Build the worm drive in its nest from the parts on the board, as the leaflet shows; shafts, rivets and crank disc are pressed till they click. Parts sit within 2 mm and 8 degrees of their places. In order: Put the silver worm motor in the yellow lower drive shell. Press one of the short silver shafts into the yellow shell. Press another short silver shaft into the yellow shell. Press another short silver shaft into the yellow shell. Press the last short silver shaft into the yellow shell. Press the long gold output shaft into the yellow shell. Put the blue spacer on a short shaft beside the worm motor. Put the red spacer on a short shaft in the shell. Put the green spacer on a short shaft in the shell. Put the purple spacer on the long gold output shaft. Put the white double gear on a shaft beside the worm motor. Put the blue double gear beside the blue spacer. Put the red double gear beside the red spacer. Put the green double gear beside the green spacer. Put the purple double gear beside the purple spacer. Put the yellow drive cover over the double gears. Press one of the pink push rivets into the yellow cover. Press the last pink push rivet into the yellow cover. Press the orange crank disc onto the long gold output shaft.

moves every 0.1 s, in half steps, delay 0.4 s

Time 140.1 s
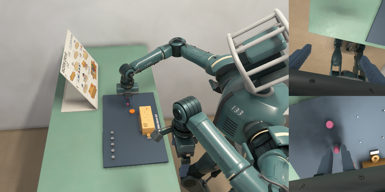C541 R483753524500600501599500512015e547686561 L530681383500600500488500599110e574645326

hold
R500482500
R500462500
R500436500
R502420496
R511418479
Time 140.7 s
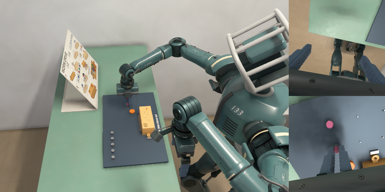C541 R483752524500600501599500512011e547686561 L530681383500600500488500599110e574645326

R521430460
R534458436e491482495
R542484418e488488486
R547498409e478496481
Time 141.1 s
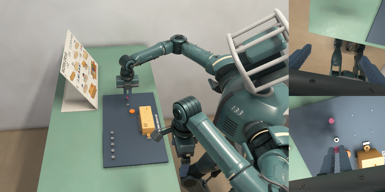C541 R483738523499600501599501511011e548682562 L530681383500600500488500599110e574645326

R549502407e473502477
R547500407e469496470
R547500407e464500466
R547500407e463500459
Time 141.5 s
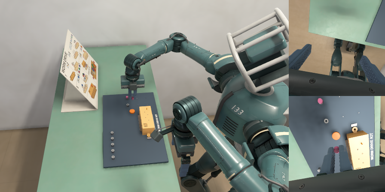C541 R491730508499600501599501511011e545678560 L530681383500600500488500599110e574645325

R547502411
R541512422
R532522437
R519540462
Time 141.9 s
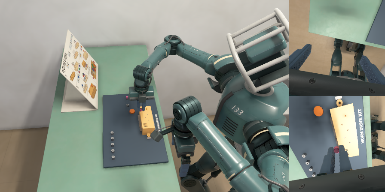C541 R503730484499600501599501511011e536678551 L530681383500600500488500599110e574645325

R508552485
R502554496
R500552500
R500544500
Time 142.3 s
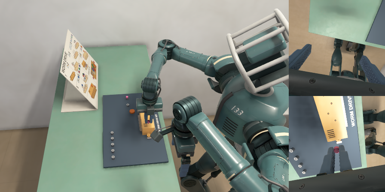C541 R510735471499600501599501511011e530680543 L530681383500600500488500599110e574645326

R498534500
R500520500
hold
hold
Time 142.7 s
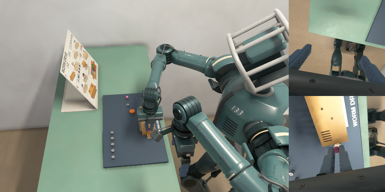C541 R510745470499600501599501511011e530685542 L530681383500600500488500599110e574645326

hold
R500508500
R500514500
R500516500
R500512500
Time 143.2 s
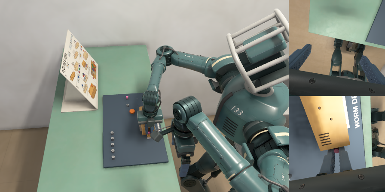C541 R510749470499600501599501512011e530687542 L530681383500600500488500599110e574645326

R500512500
R500510500
R500506500
hold
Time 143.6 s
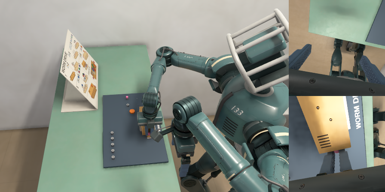C541 R510751470499600501599501511011e530688542 L530681383500600500488500599110e574645326

hold
R500508500
R500512500
R500516500
R500520500
hold
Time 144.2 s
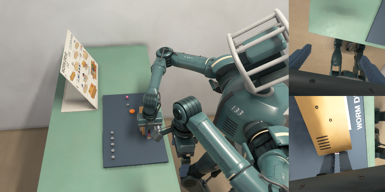C541 R510753470499600501599501512011e530689542 L530681383500600500488500599110e574645326

hold
hold
R500512500
R500506500
R500498500
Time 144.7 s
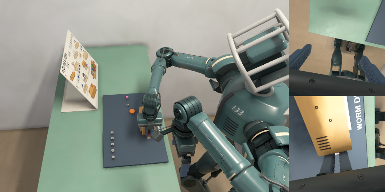C541 R510753470499600501599501511011e530689542 L531681383500600500488500599110e574645326

R500494500
R500492500
hold
hold
hold
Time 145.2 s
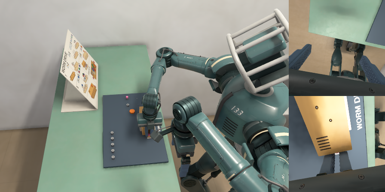C541 R510753470499600501599501512011e530689542 L530681383500600500488500599110e574646325

R500502500
R500506500500500500510
R500506500500500500507
hold
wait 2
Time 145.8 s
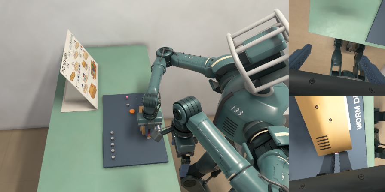C541 R510752470499600500599501512011e530689542 L530681383500600500488500599110e574645326

hold
R500484500
R500464500
R500444502
R497434508e501462506
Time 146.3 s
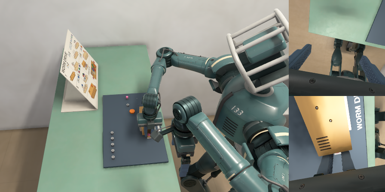C541 R510753470499600500599501512018e530689542 L530681383500600500488500599110e574645326

R489444527
R478464548502498500503
R470484569
R464496584500500500504
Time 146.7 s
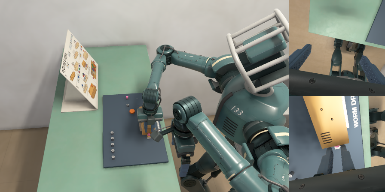C541 R510742471499600500599501511018e530684543 L530681383500600500488500599110e574645325

R461500592
R461500592
R461500592
R459500594500500500504
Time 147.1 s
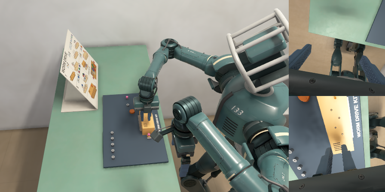C541 R505737483499600501599501512023e535681549 L530681383500600500488500599110e574645325

R459500594
R459500594
R459500594
R461500590502500500504e515492512
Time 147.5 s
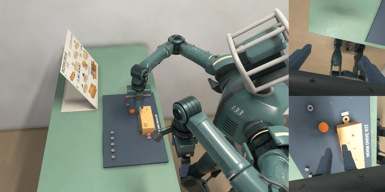C541 R496737503499600501599501512027e544681559 L530681383500600500488500599110e574645325

R464504582
R469512571
R480532548500502502500
R489548527
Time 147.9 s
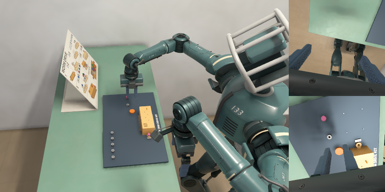C541 R487737524500600501599500512031e550681564 L530681383500600500488500599110e574645325

R495546511
R498536502
R500520500
hold
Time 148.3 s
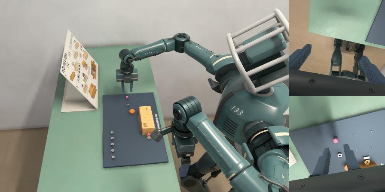C541 R481743538499600501599501511031e552682565 L530681383500600500488500599110e574645325

hold
R500508498500500500494
R500518498500500500492
R500522500
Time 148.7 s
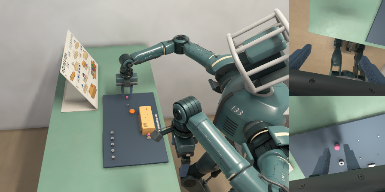C541 R481748538499600501599501512031e551684564 L530681383500600500488500599110e574645325

R500520500
hold
R500504500
R498500500500500500477
hold
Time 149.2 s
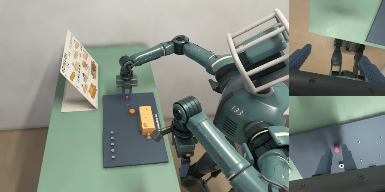C541 R481751538499600501599501511023e551685564 L530681383500600500488500599110e574645325

hold
hold
hold
hold
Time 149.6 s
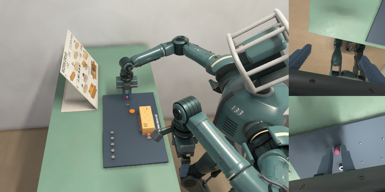C541 R481753538499600501599501511014e551685564 L530681383500600500488500599110e574645326

R500484500
R500464500
R500440500
R504424498
R516418488
